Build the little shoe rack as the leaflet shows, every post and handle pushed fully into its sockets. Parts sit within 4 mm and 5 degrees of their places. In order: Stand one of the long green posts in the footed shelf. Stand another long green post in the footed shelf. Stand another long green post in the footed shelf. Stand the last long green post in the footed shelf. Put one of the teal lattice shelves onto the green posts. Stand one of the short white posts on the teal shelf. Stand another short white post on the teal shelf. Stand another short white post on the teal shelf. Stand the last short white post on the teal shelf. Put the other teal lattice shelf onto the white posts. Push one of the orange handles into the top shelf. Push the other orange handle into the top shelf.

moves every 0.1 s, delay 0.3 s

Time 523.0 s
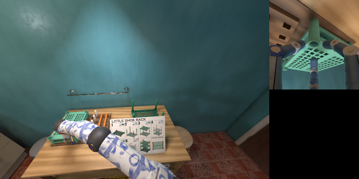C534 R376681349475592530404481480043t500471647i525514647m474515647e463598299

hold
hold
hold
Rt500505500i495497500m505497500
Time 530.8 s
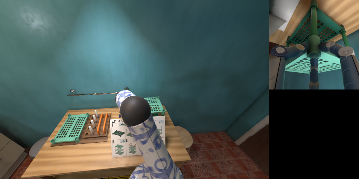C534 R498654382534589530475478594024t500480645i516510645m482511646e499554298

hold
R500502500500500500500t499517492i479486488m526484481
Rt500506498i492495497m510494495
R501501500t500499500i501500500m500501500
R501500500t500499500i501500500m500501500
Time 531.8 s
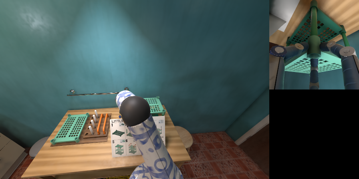C534 R498654382534589530475478594029t500478645i518511646m479512647e499554298

Rt500495501i505503501
Ri502501500
hold
R500495500
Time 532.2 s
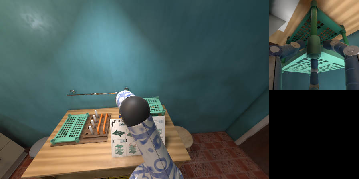C534 R498654382534589530475478594048t500468646i527516646m472516647e499554298

R500485500
R500475500
R499466500
R491462498500499501500
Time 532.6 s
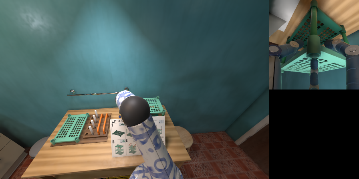C534 R498652382534589530475478594049t500467646i528516646m472517647e500553297

R477462494501497504500
R464469491501495506500
R455481489501493508500
R449492489501492509500
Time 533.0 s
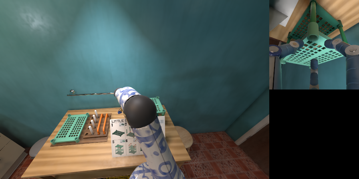C534 R495638382532590531474477594050t500467646i528517646m471517647e504549292

R447496488501492509500
R447496488501492509500
R446496488501493508500
R447498488501493509500
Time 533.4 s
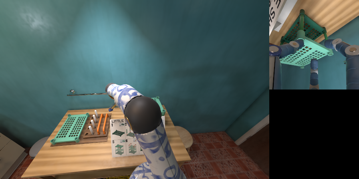C534 R475631378518592535468472590050t500467646i528517646m471517647e504548289

R448501488501491511500
R451507489501490511500
R453518489501490511500
R455528490500491510500
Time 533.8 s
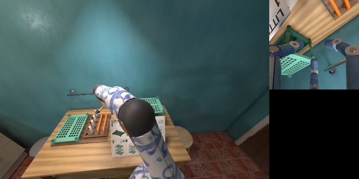C534 R451630373502593538462466586050t500467646i528517646m471517647e500549288

R458533491500492510500
R459534492500493510500
R459535491500492510500
R460536491500492509500
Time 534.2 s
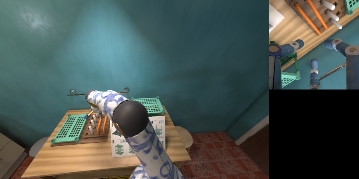C534 R430638368484591537456460580050t500467646i528517646m471517647e494554291

R463536492500492509500
R470534494499494508500
R481529497499496506500
R491520499
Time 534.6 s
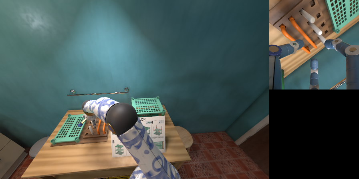C534 R412653364468588534453454575050t500467646i528517646m471517647e487562297

R498510499
R500502500500499501500
hold
hold
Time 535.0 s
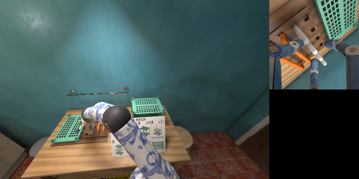C534 R405664363461587532453452574050t500467646i528517646m471517647e484567300

R501507499t500505500i496498500m504497500
R502515499t500510500i491495500m509494500
R502523499t500512500i490494500m510494500
R502526499t500512500i490494500m511494500
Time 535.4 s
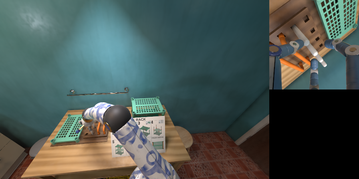C534 R404664363460586531452451573049t500467646i528517646m472517647e484567301

R501523499t500512500i490494500m511494500
R501517500t500503500i497498500m503498500
R500509500t500507497i491494496m510494495
R500503500t500513492i480488487m520488487
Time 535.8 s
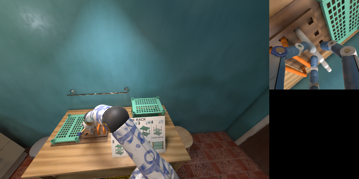C534 R405674362460586531452452573024t500481647i518510647m482510647e481571303

Rt500522487i471484479m528484479
Ri472485479m528484479
R500497500
R500489500
